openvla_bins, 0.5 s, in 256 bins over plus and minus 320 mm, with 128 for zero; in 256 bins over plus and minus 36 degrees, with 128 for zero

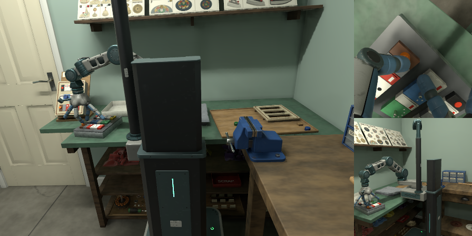R -535 10 1290, 6 93 36, 23 -36 90, 21, tips 0 -19 156, 123 0 138, 0 21 158, -123 0 139. Base. Camera 539, -6 -93 -37

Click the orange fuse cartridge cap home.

132 120 127 128 131 129 68 128 123 128 128 128 128 128 130 128 128 128 128 128 128 128
